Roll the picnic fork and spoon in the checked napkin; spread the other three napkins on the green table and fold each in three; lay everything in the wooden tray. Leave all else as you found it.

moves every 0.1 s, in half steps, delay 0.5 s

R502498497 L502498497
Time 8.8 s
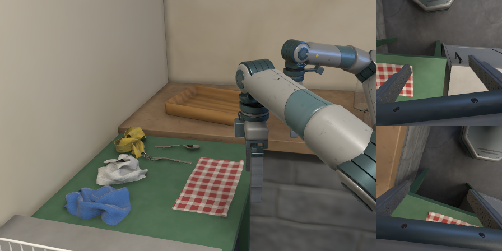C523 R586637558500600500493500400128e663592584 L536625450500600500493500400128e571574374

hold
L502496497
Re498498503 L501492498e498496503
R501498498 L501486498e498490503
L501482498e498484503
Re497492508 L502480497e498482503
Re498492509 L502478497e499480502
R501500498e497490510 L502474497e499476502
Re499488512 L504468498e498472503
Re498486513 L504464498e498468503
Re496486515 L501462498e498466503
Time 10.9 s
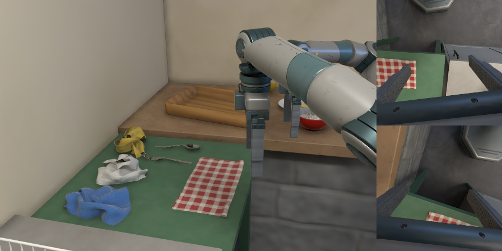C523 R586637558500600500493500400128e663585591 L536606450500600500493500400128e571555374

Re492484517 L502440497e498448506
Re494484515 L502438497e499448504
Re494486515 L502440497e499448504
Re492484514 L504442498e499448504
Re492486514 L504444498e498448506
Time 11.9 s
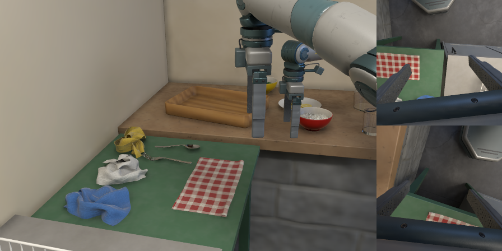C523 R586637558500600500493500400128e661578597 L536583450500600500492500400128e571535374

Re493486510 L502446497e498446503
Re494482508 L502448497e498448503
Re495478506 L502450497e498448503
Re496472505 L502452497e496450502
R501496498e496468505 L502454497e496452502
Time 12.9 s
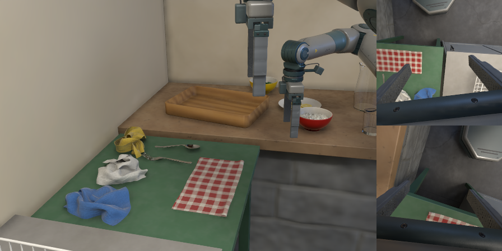C523 R586637558500600500493500400128e659571601 L536561450500600500493500400128e571511374

Re496486502 L502474497e498478503
L502478497e499482504
L502482497e499486504
L502486497
hold
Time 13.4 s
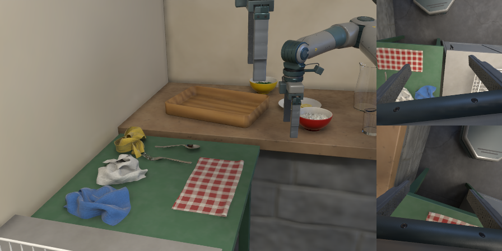C523 R586637558500600500493500400128e658563602 L536553450500600500493500400128e571502374

hold
hold
L500498510504512508500
L496500522508522513500
L493502532510532517500
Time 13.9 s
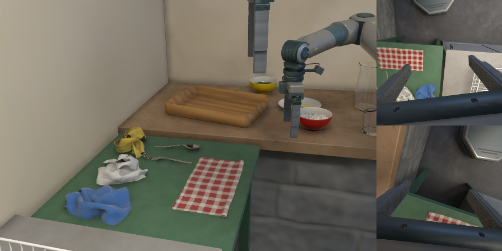C523 R586637558500600500493500400128e658561602 L536550450500600500493500400128e571499374

L489502534511534518500
L489502537511534518500
L489502537511534518500
L492502537510534520500e494504498
L492502537510534520500e492504497
L492500537510534520500e491506496
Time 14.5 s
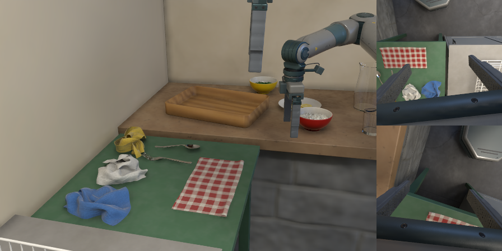C523 R586637558500600500493500400128e658561602 L535550454495600503483502402128e571499374

L491500538511534518500e488512496
L491502538511534518500e486514495
L491502538511534518500e486516492
L492500537511536518500
L492500537511536518500
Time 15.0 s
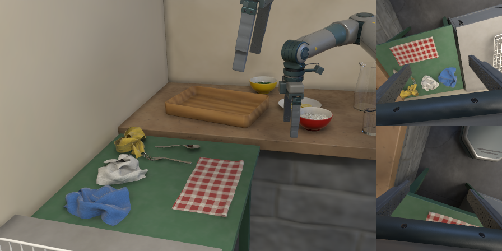C523 R586637558500600500493500400128e658561602 L532551462483598513458505409128e569500373

L492500537512534521500
L495500536511532518500
L498500526508522513500
hold
hold
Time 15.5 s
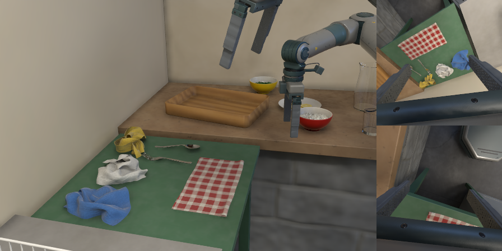C523 R586637558500600500493500400128e658561602 L530552471475593525436504423128e567503371

L502498497502502501500
hold
hold
R484496498
R467496500500502500500
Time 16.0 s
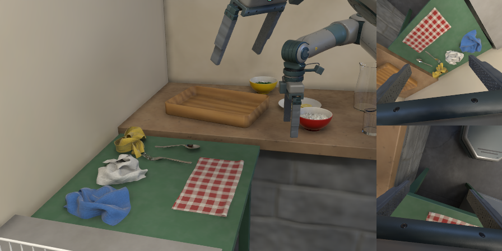C523 R586637558500600500493500400128e658561602 L528552477471589536422500437128e564506370

R455498503500504500500e438678509
R452500507500506500500e430680497
R445498506502506501500
R424496505502508501500
R401494505503508500500e378606468
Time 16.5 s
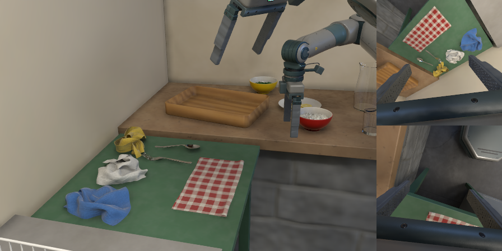C523 R585637558500600500493500400128e655567603 L528552477471588537421500438128e563506369

R384494505501510498500e374560468
R377496507503510500500e383514472
R377496507502510501500e400490477
R377496510502510501500e407476477
R379494511500510503500e408462476
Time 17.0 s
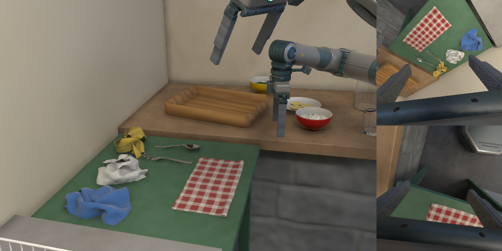C523 R572637559500600499488499401128e638599600 L529552477471588537421500438128e564506369

R379494511502512504500e412458474
R379494511502512504500e412450471
R379496511502510504500e413448467
R378496513500510503500e413442462
R389496511502510504500e420452460
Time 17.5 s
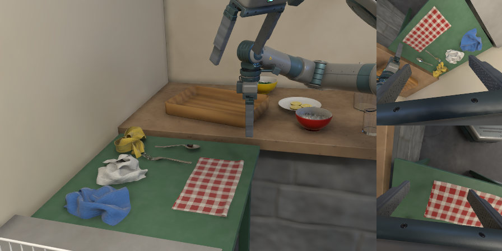C523 R549636561501600499482500402128e619600595 L528552477471588537422500438128e564506369

R426496509
hold
hold
hold
R503498500
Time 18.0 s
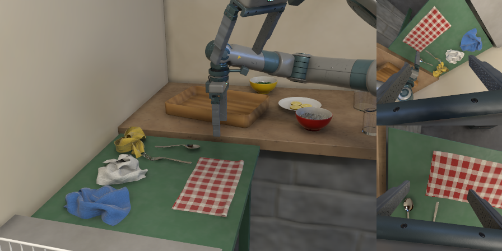C523 R523636563501600500475500403128e600590589 L528552477471588537422500438128e564506369

hold
hold
hold
R501496496
hold
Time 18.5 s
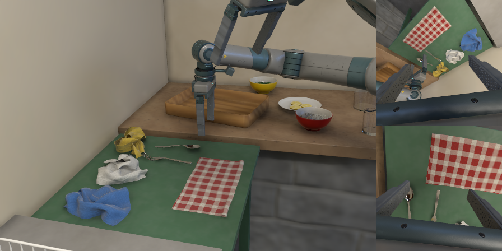C523 R513635564500600500472500404128e594586585 L528552477471588537421500438128e564506369

hold
R502496497
hold
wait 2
R504496495 L504498495
R503496492 L505498494 B501499499
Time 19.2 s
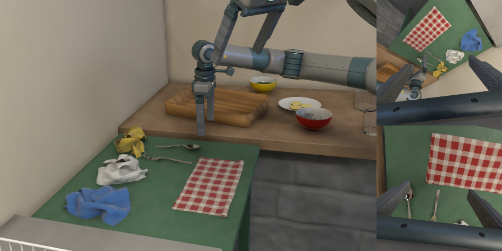C523 R513635564500600500472500404128e594586585 L528552477471588537421500438128e564506369

R504498488 L506498489500498500500 B502498499
R502498487 L505498486 B503497498
R503500482 L506498482 B503496498
R503498480500498500500 L508498479 B504495497
R505496476 L511498476500498500500 B504494497
R506496472 L512498474 B505494496
R506496469500498500500 L512498471500498500500 B505493496
R505498466 L513496467500498500500e508496473 B506493495
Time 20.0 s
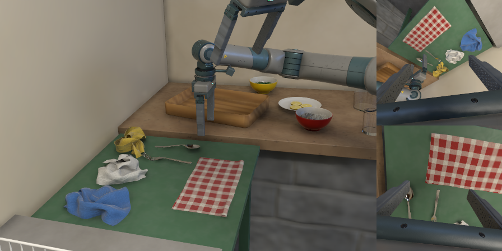C523 R513635564499600500471500404128e594586586 L528552477471588537422500438128e563506369

R505498464500496500500 L512498464500498500500 B507492495
R506498462 L516498462500498500500 B508491494
R507498458 L516498459500496500500 B508490494
R507498458498498499500 L517500458 B508490494
R508496453498496499500 L517498455500496500500 B509490494
